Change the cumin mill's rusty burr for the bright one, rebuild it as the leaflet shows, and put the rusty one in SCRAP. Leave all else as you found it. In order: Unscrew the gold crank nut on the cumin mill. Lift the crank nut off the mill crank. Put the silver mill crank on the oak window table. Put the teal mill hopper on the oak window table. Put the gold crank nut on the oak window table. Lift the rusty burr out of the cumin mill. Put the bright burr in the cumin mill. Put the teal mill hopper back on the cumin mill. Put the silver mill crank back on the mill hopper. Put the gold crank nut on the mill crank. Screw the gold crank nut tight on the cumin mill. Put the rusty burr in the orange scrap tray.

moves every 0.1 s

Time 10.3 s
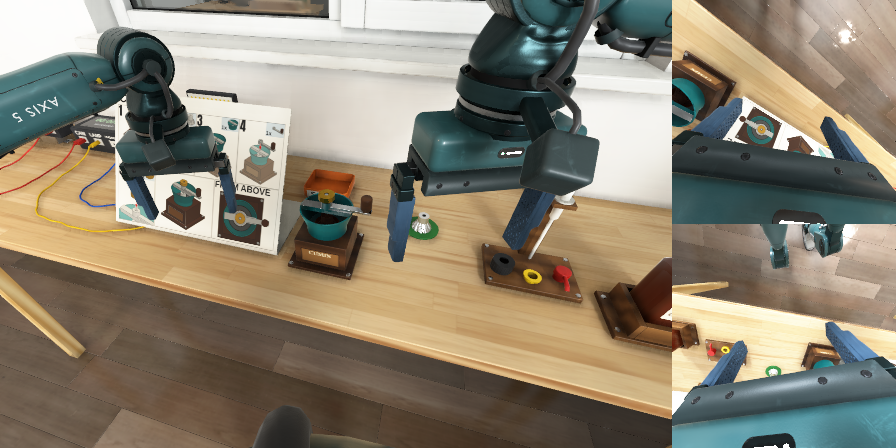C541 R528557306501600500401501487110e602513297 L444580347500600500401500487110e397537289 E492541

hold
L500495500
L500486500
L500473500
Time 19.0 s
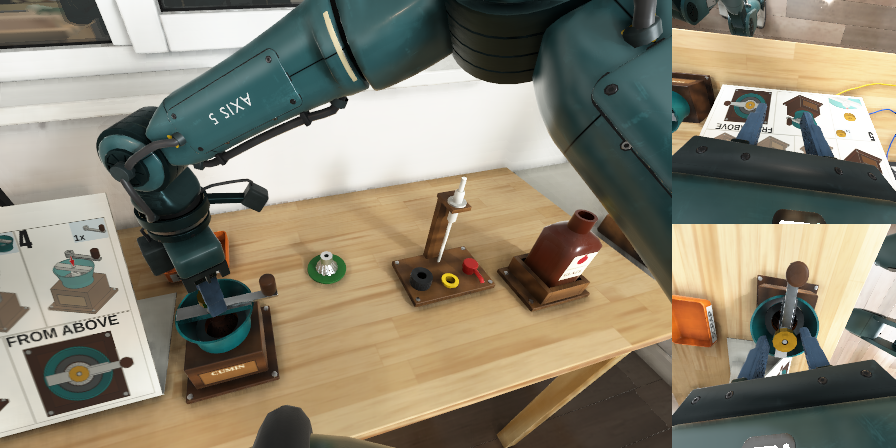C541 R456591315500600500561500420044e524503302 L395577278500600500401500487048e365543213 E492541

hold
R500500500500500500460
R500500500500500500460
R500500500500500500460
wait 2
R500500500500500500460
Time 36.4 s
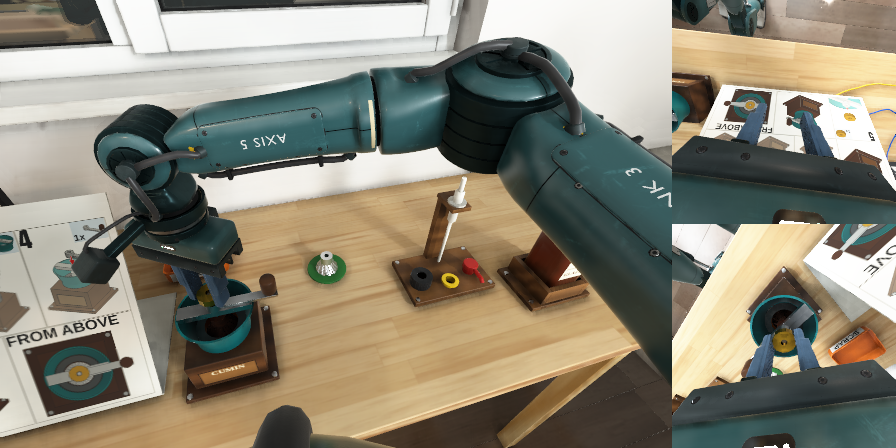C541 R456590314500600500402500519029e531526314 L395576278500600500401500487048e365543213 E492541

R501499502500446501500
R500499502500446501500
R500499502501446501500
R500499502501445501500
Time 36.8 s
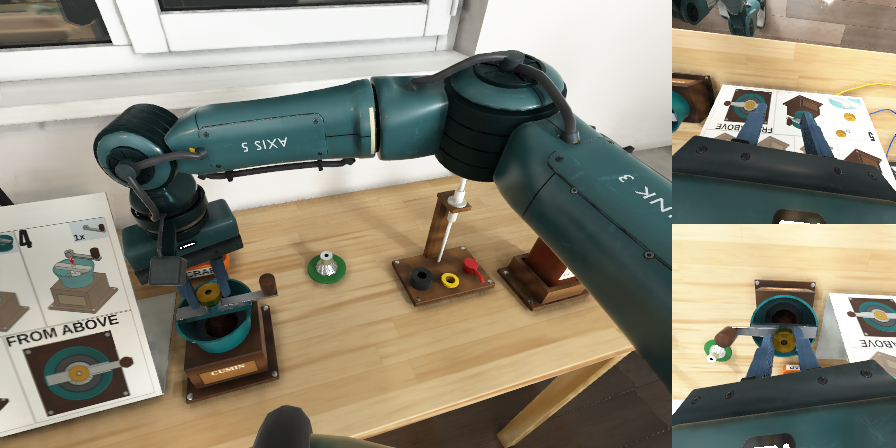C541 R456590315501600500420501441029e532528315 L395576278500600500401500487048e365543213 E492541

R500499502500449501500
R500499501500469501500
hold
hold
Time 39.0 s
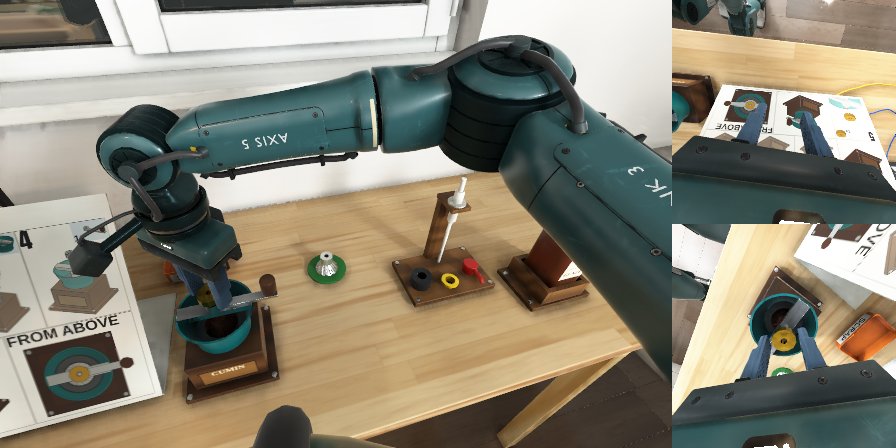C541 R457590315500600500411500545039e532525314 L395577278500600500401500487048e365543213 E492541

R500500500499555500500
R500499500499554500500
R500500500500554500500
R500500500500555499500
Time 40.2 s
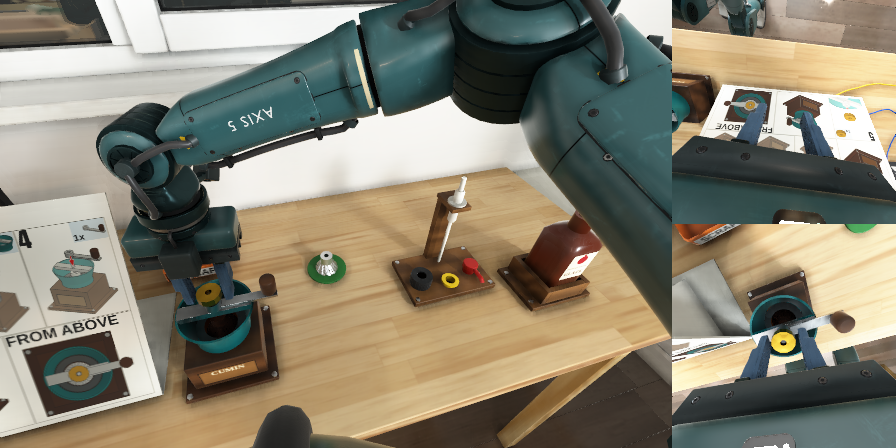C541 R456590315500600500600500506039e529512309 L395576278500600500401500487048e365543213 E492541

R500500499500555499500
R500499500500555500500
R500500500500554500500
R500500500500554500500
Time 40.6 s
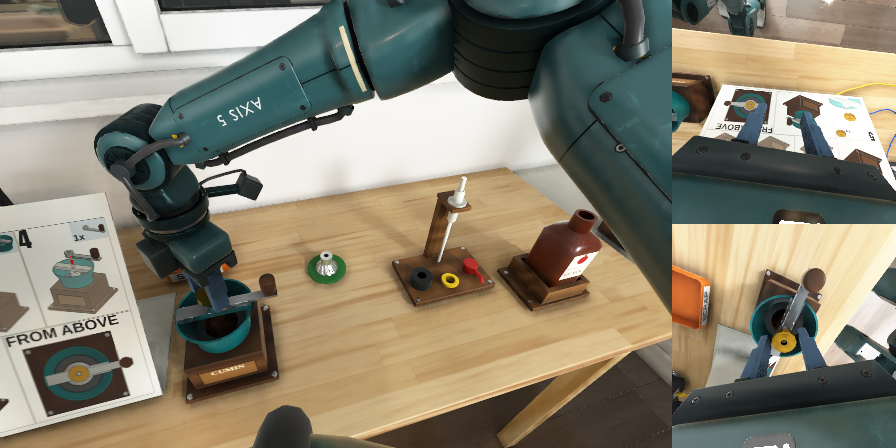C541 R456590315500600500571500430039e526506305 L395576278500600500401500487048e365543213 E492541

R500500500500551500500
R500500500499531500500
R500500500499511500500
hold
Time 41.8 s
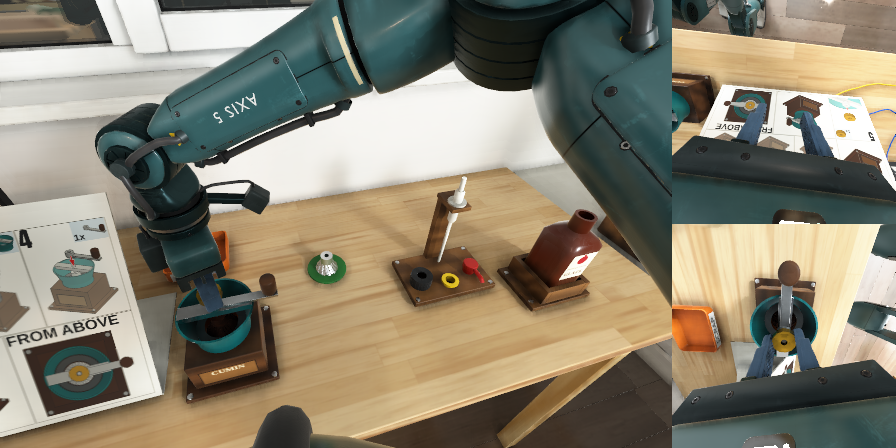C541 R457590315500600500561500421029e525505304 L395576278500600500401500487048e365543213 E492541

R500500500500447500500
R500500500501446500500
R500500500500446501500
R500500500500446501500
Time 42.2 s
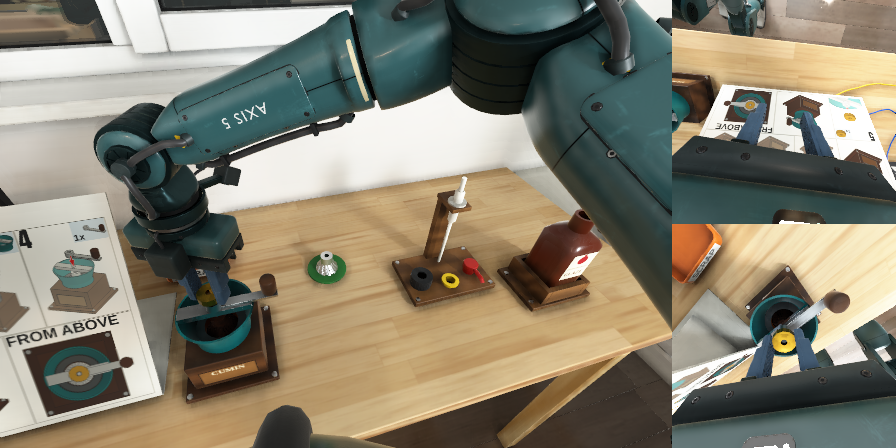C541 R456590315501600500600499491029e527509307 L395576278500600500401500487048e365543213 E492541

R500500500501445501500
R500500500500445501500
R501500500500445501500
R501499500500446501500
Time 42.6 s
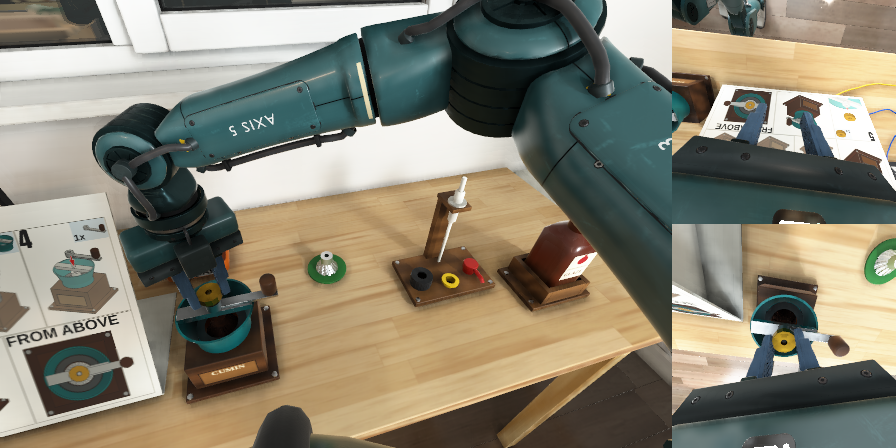C541 R456590315501600500579499561029e529515310 L395577278500600500401500487048e365543213 E492541

R501499500500446501500
R501499500500446501500e503507504
R501499500500445501500
R501499500500445501500
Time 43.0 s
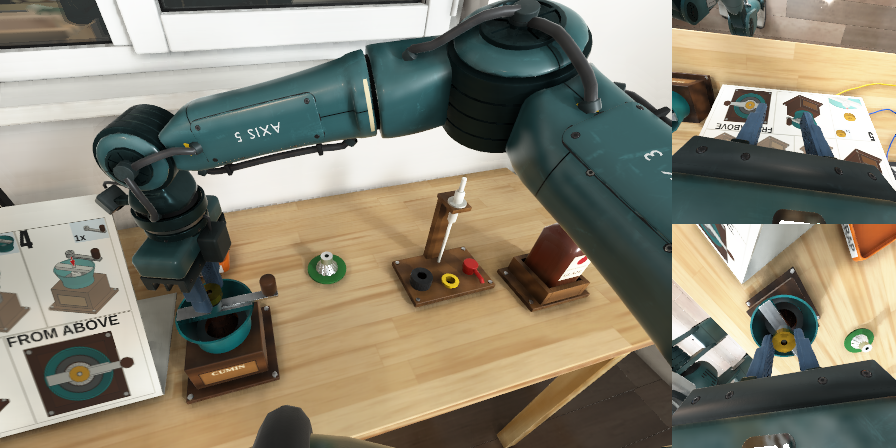C541 R456590315500600501498499600029e530519312 L395577278500600500401500487048e365543213 E492541

R501499501500445500500
R501499501500446500500
R501499501500446500500
R501499501500445500500
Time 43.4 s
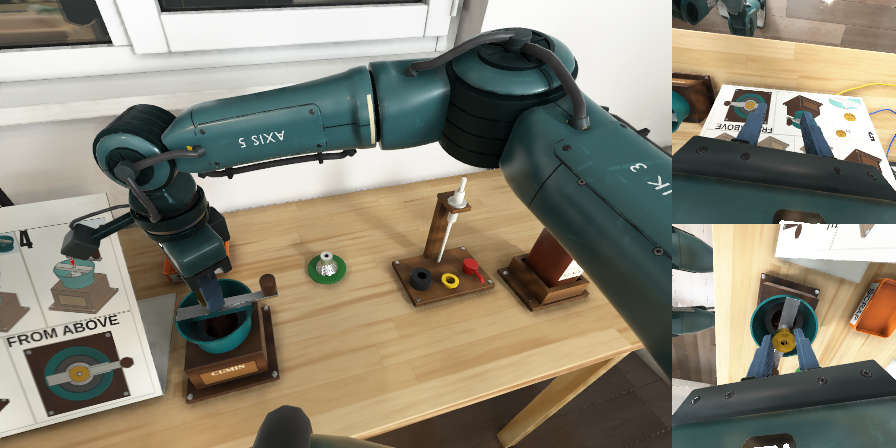C541 R456590315500600500425500566029e531524314 L395577278500600500401500487048e365543213 E492541

R501499501500446500500e502503501
R501499501500446500500
R501499501500445500500
R501499502500445500500
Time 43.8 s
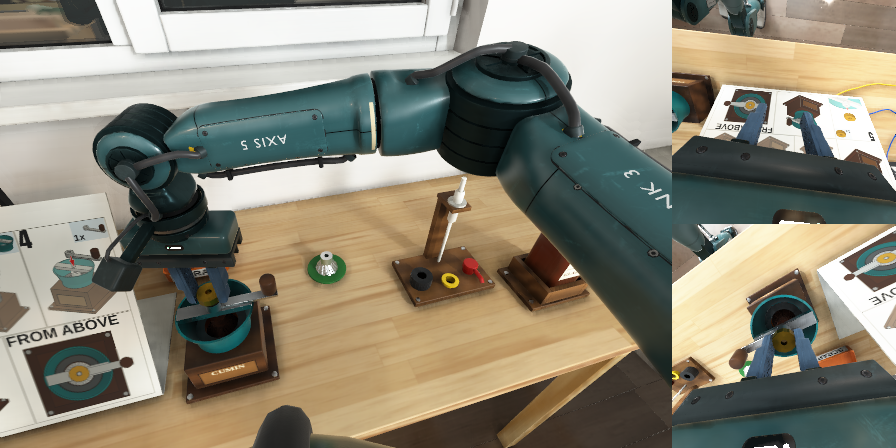C541 R456590314500600500400500498029e532526314 L395577278500600500401500487048e365543213 E492541

R500499502500446501500
R500499502500446501500
R500499502500445500500
R500499501500450501500
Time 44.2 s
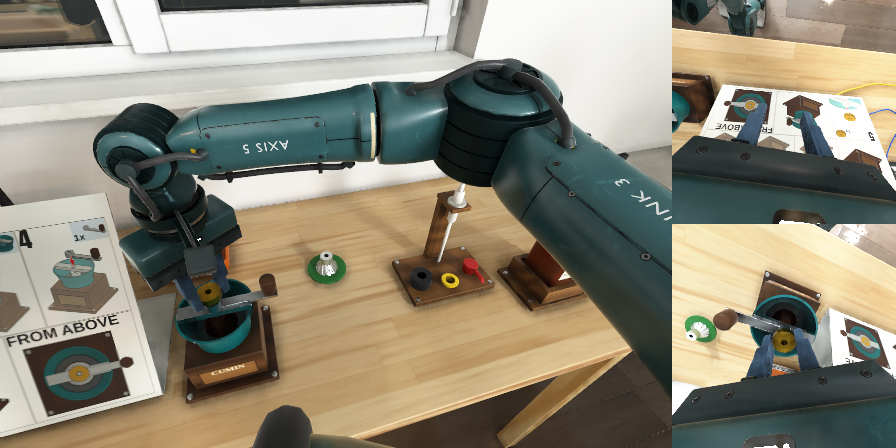C541 R457590315501600500434501424029e532529315 L395576278500600500401500487048e365543213 E492541

R500499501500469501500
hold
hold
hold
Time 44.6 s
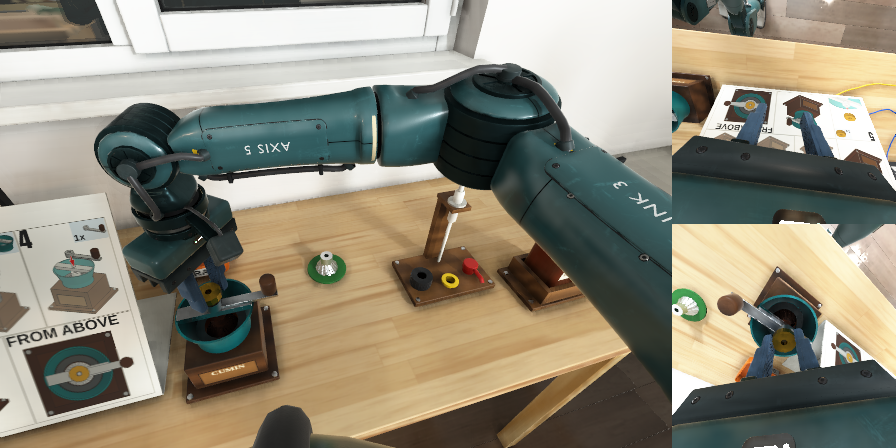C541 R457590315500600500458500409029e532530315 L395577278500600500401500487048e365543213 E492541

R500499501500500500510
hold
hold
hold
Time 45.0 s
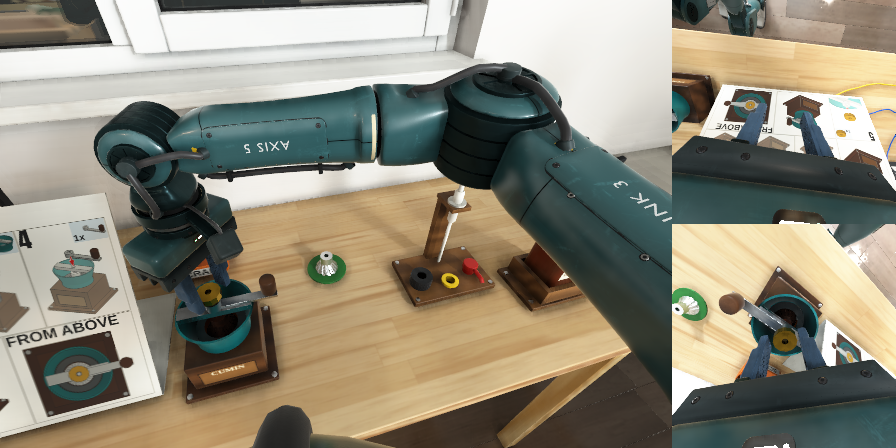C541 R457589315500600500458500409039e532530315 L395577278500600500401500487048e365543213 E492541

R500500500500512500500e500495499
R500500500500533500500
R499500500500547500500
R499500500500551500500
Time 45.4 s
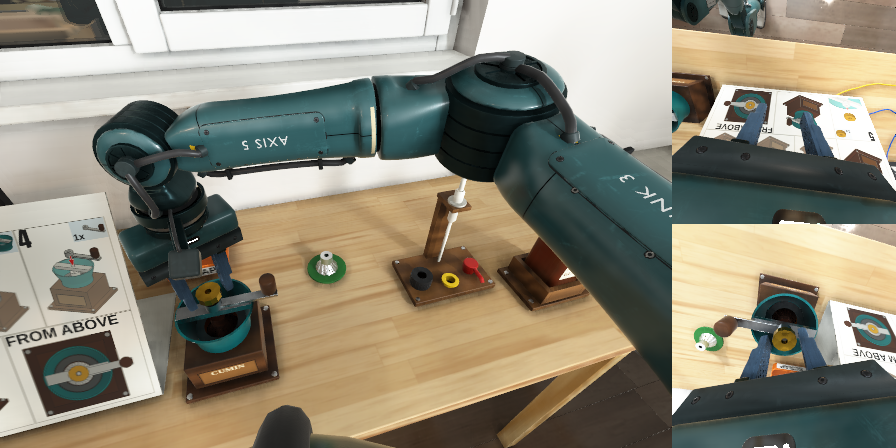C541 R456589315500600500424500435039e532528315 L395576278500600500401500487048e365543213 E492541

R500500500500551500500
R500500500500551500500
R500500500499551500500
R500500500499551500500
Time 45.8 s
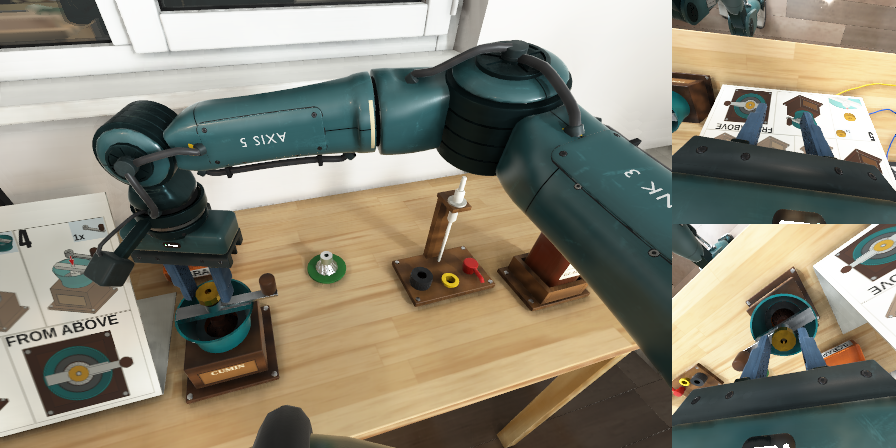C541 R456589315500600500402500517039e531526314 L395576278500600500401500487048e365543213 E492541

R500500500500551500500
R500500500500551500500
R500500500500551500500
R500500500500551500500e499489497
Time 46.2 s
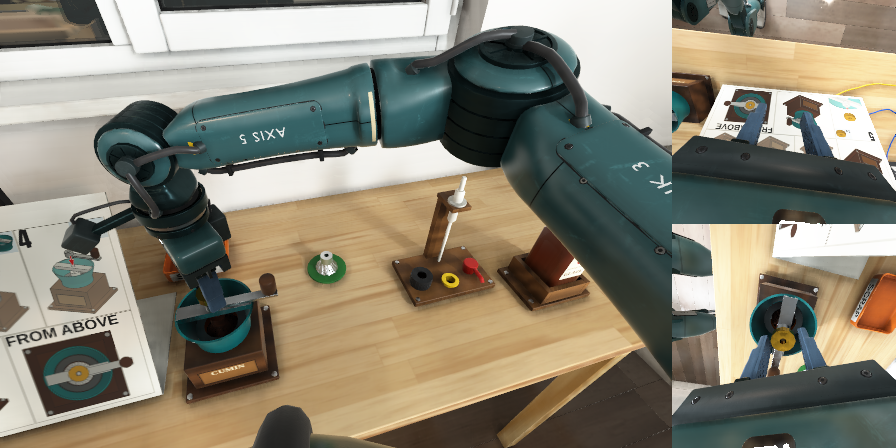C541 R456589315500600500443500582039e531523314 L395576278500600500401500487048e365543213 E492541

R500500499500552500500
R500500500500552500500
R500500500500551500500
R500500500500551500500
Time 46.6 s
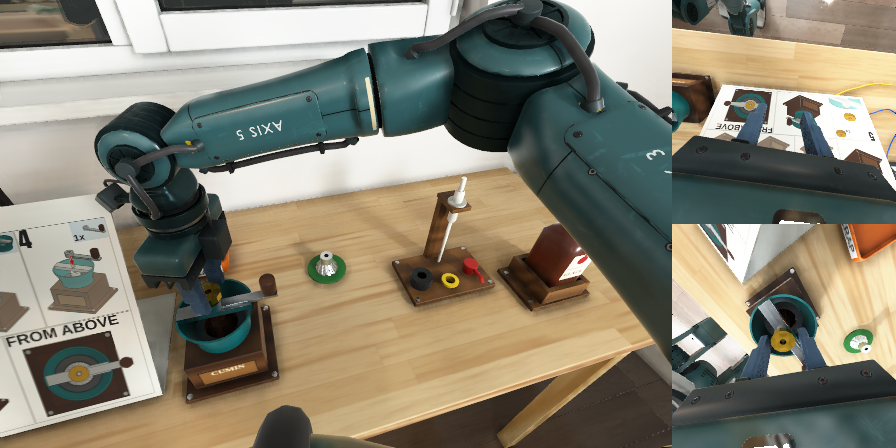C541 R456589315500600500508500600039e531519312 L395576278500600500401500487048e365543213 E492541

R500500499499551500500
R500500500499551500500
R500500501500551499500
R500500500500551499500
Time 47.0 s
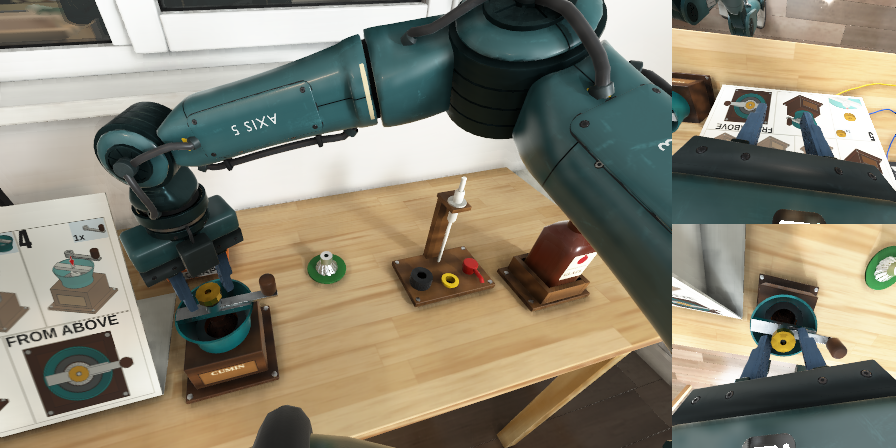C541 R456589315500600500576500565039e530515311 L395576278500600500401500487048e365543213 E492541

R500500500500551500500
R501500500500552500500e496487493
R500500500500551500500
R500500499500551500500
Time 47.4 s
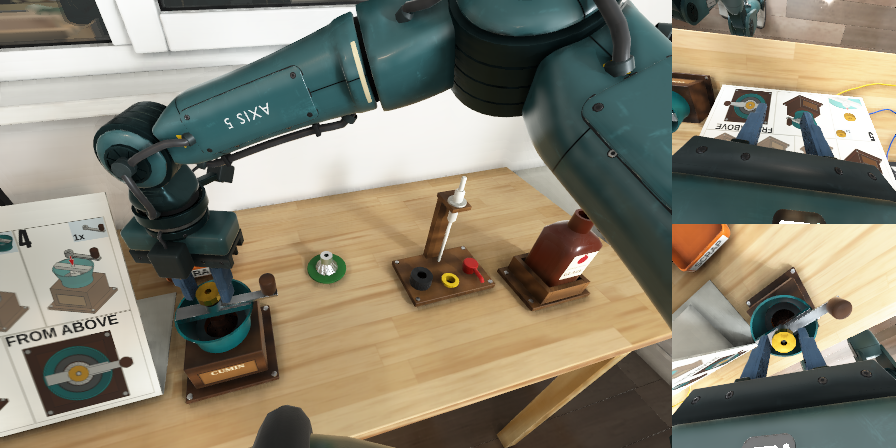C541 R456589315500600501598500482039e528510308 L395576278500600500401500487048e365543213 E492541

R500500500499539500500
R500499500499519500500
hold
R500500500
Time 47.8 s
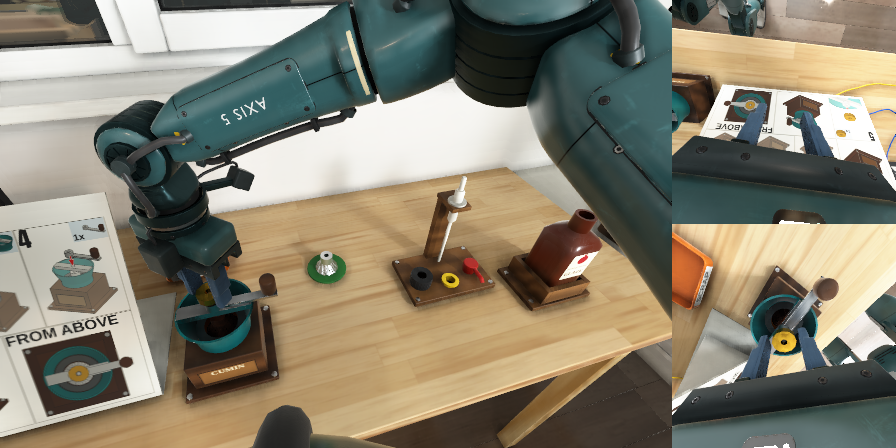C541 R456589315500600500590500457039e527508307 L395576278500600500401500487048e365543213 E492541

hold
R500500500500499500461
hold
hold
hold
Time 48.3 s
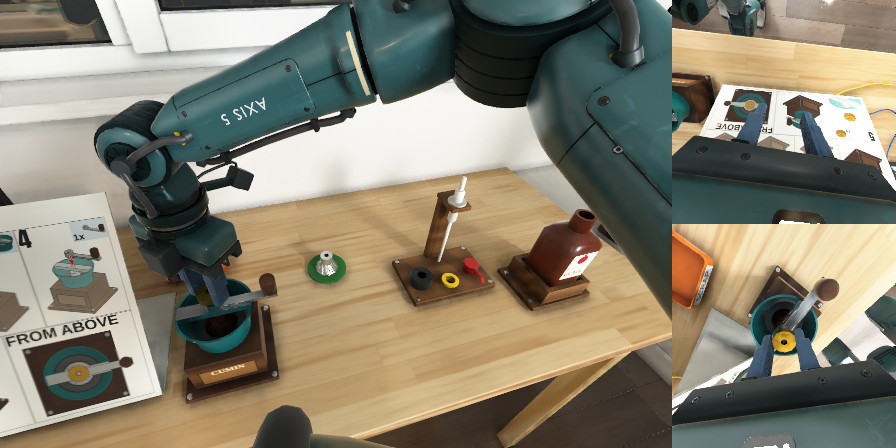C541 R456589315500600500591500458029e527508307 L395576278500600500401500487048e365543213 E492541

hold
hold
R500500500500488500500
R500500500501466500500
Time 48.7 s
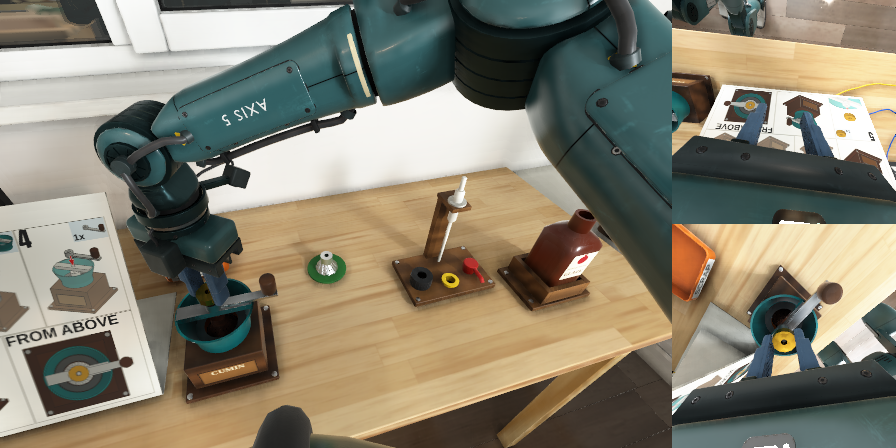C541 R456589315500600500593500464029e528509307 L395576278500600500401500487048e365543213 E492541

R500500500501451500500
R500500500500447500500
R500500500500447500500
R501500500500446501500
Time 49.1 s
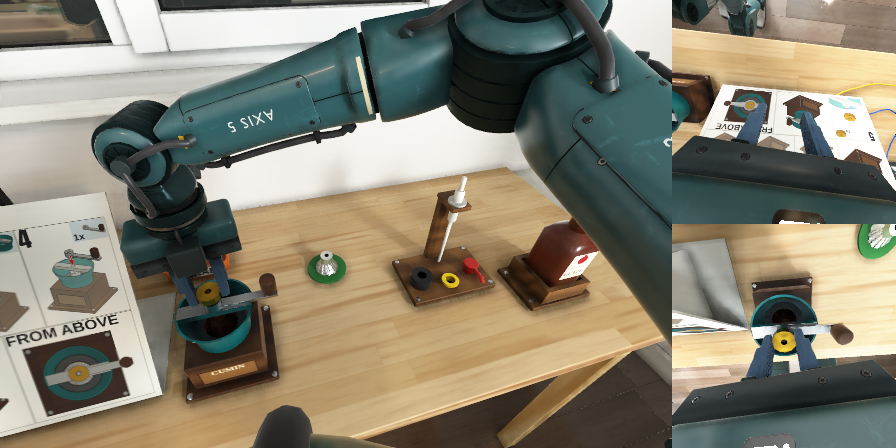C541 R456589315500600500587500549029e529514310 L395576278500600500401500487048e365543213 E492541

R501500500500446501500e504508505
R501501500500446501500
R501501500500447501500
R501501500500447501500
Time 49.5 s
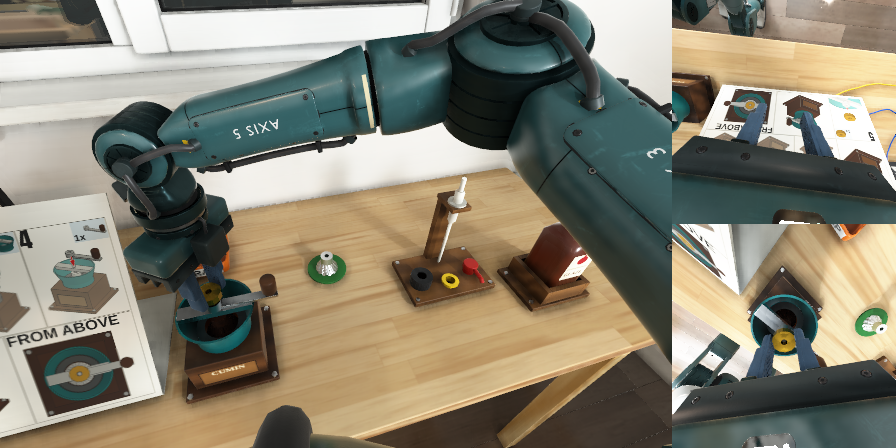C541 R456589315500600500523500597029e530518312 L395577278500600500401500487048e365543213 E492541

R501501500500446501500
R501501501500446501500
R501501501500447500500e502506502
R501501501500447500500
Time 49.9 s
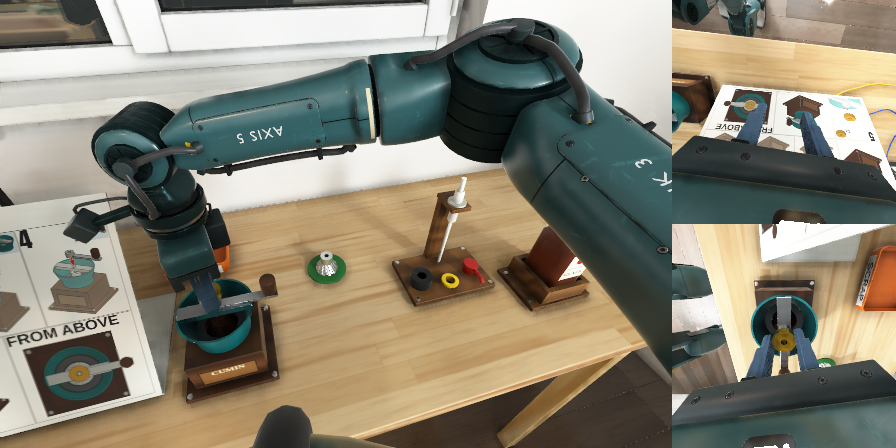C541 R456589315500600500453500588029e531522313 L395577278500600500401500487048e365543213 E492541

R501501501500446501500
R501501501500446501500
R501501501500447500500
R501501502500446500500
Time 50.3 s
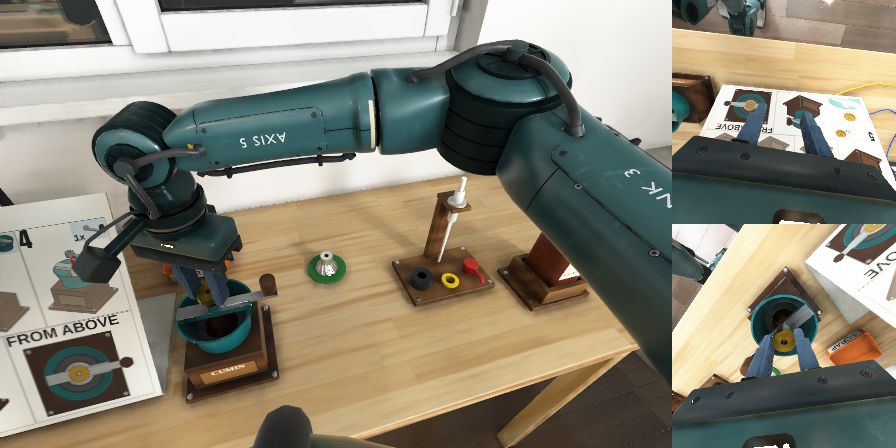C541 R456589315501600500401501515029e531526314 L395576278500600500401500487048e365543213 E492541

R501501502500446501500
R500501501501447501500e501503501
R500501501501447500500
R500501501501446500500
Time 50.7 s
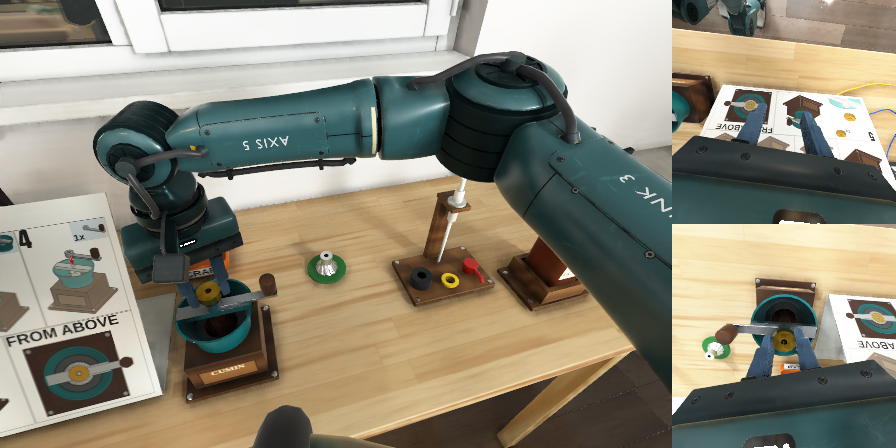C541 R456589315500600500421500438029e532528315 L395576278500600500401500487048e365543213 E492541

R500500501500459500500
R500499501500481500500
R500498501
hold
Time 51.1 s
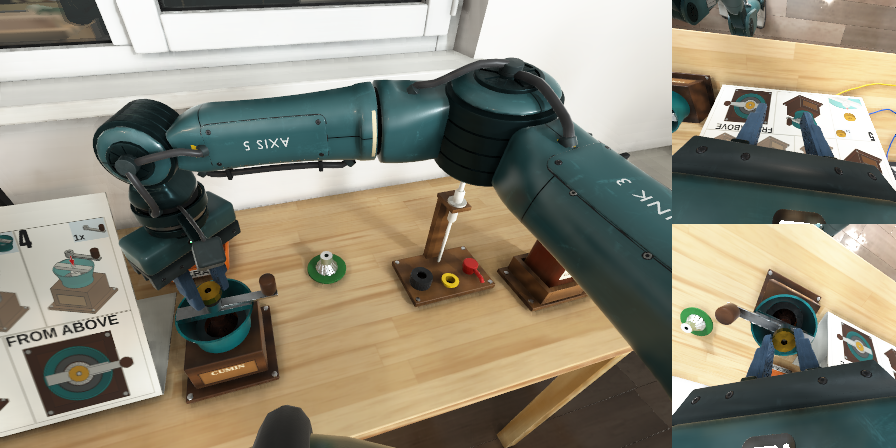C541 R457589315500600500441500419029e532529315 L395576278500600500401500487048e365543213 E492541

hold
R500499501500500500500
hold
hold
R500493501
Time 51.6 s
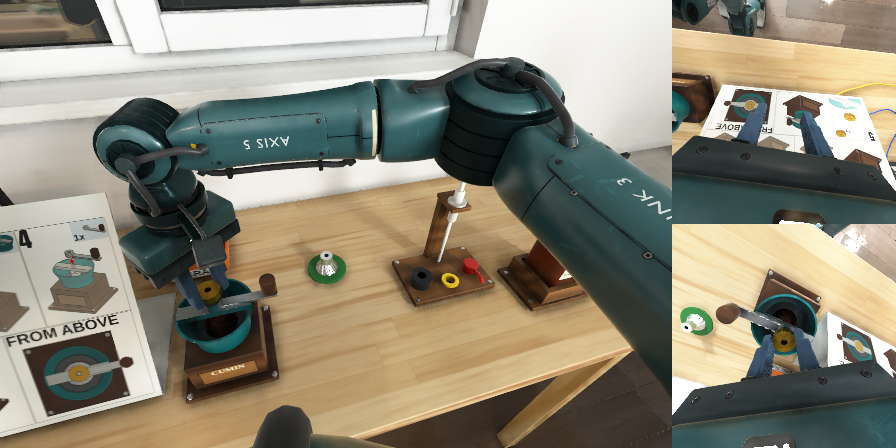C541 R457589315500600500442500419029e532529315 L395576278500600500401500487048e365543213 E492541

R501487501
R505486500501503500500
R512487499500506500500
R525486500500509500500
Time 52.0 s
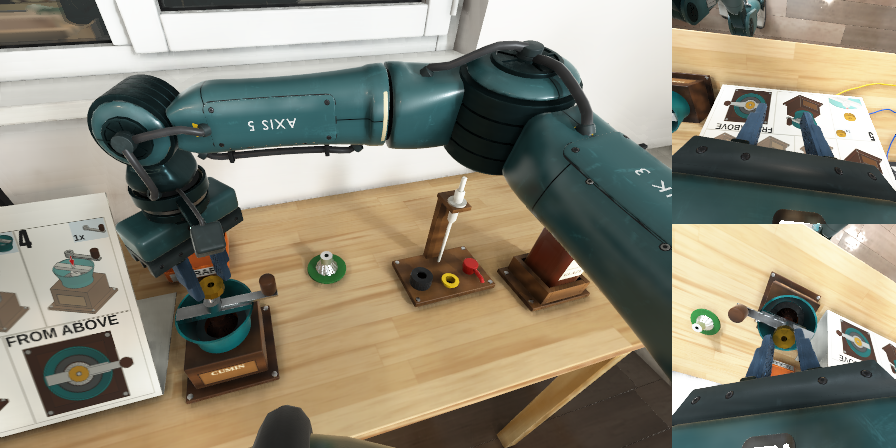C541 R459583315500600500438500421030e535526315 L395576278500600500401500487048e365543213 E492541

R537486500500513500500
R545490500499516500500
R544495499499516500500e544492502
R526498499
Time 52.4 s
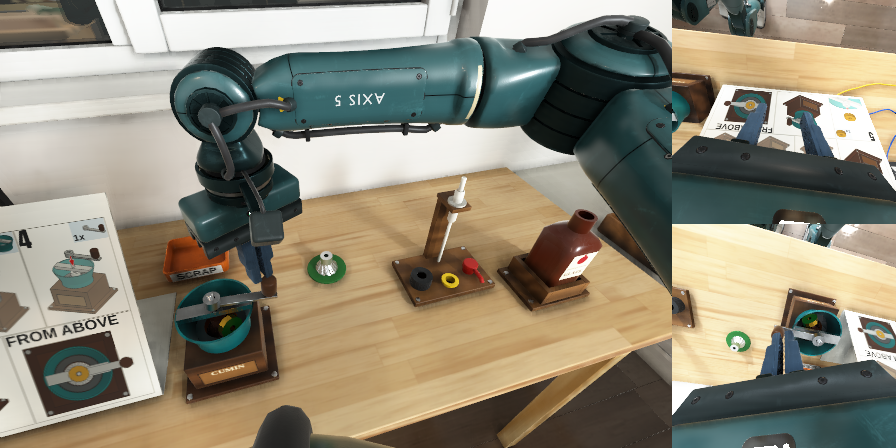C541 R477578315499600500423500437000e553522317 L395576278500600500401500487048e365543213 E492541

hold
hold
R499496500500507500540
R499492500500515500540
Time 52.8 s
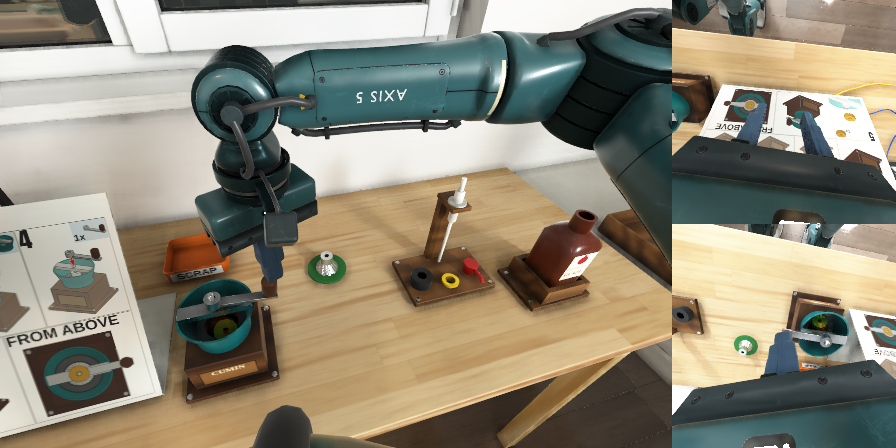C541 R479578315499600500419500442002e555521317 L395577278500600500401500487048e365543213 E492541

R497490500500518500540
R494490500500518500535
R493491499500518500500
R492493499500518500500
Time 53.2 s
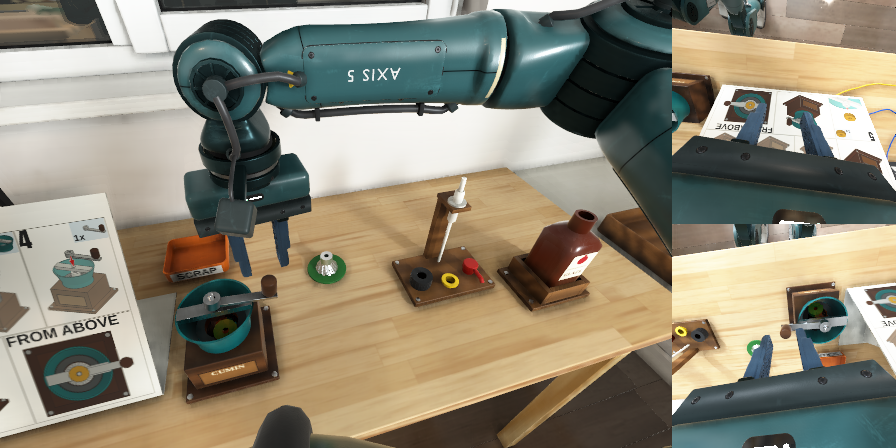C541 R477573315499600500406500466038e553518316 L395577278500600500401500487048e365543213 E492541

R491494500500519500500
R491495500500519500500
R490496500500518500500
R489496500500518500500
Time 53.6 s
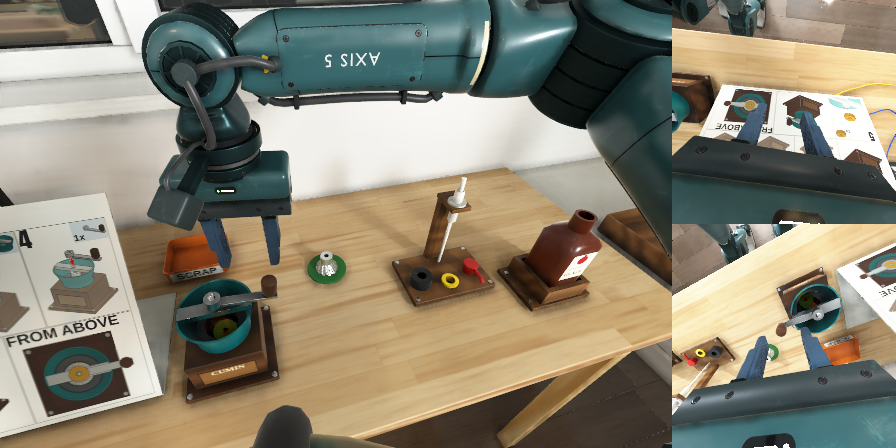C541 R473571315500600501400500495046e548515315 L395577278500600500401500487048e365543213 E492541

R489498500499518500500
R489500500499519500500
R489501500500519500500
R490501500500518500500
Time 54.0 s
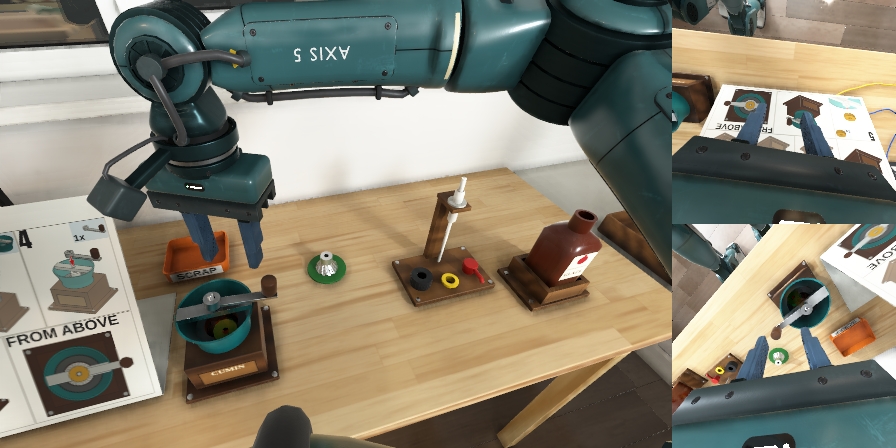C541 R468571315500600500402500520046e543514314 L395577278500600500401500487048e365543213 E492541

R490502500500518500500e489495496
R490504500500518500500
R490505501500518500500
R490506501500519500500
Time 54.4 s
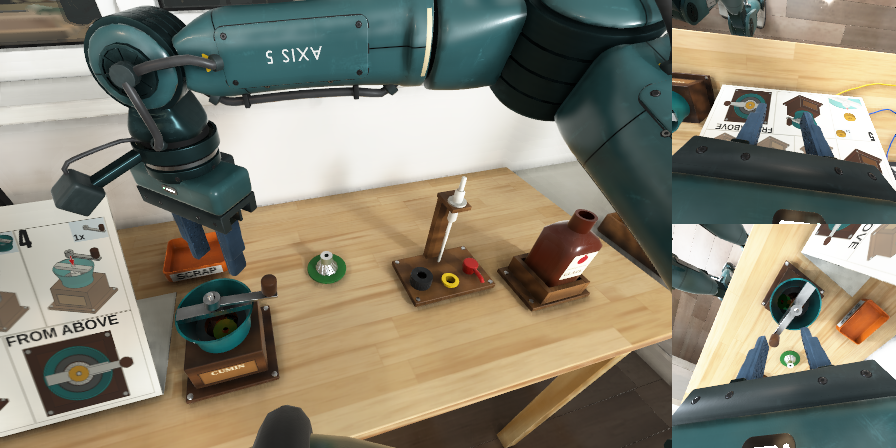C541 R464572315500600500411500546046e539513312 L395576278500600500401500487048e365543213 E492541

R491506500500519500500
R491506500500518500500
R492507501500518500500
R493509500500518500500
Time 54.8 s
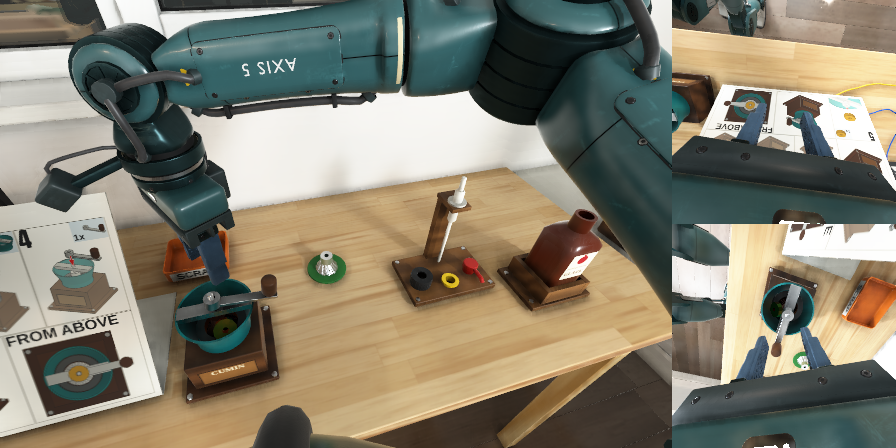C541 R459575315500600500431500572046e535513312 L395576278500600500401500487048e365543213 E492541

R494509500500518500500
R494509500500519500500
R495510500500519500500
R496510500500518500500
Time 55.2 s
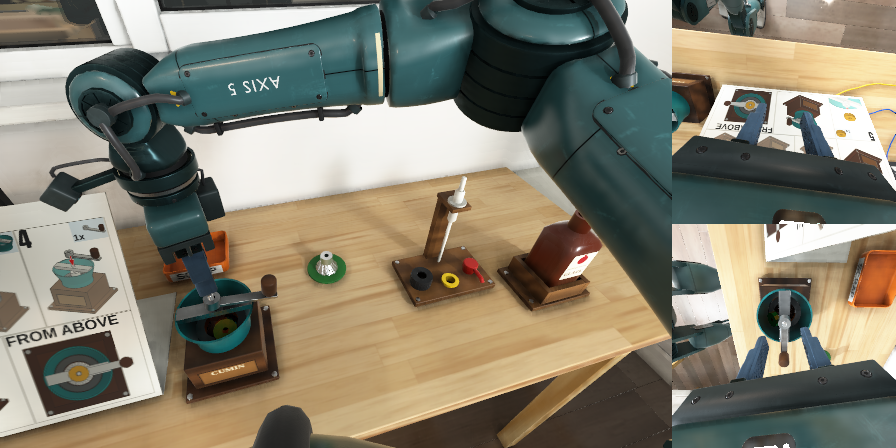C541 R457579315501600500455500589046e532514311 L395576278500600500401500487048e365543213 E492541

R498510500500517500500
R499509500500515500500
R499505500500509501500
R500501500
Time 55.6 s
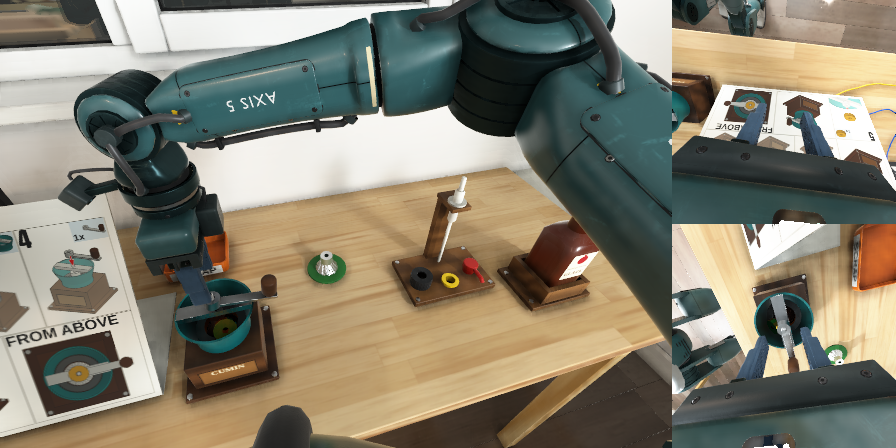C541 R456583315500600500475500597046e531515311 L395576278500600500401500487048e365543213 E492541

hold
hold
R500507500500500500490
R500514500
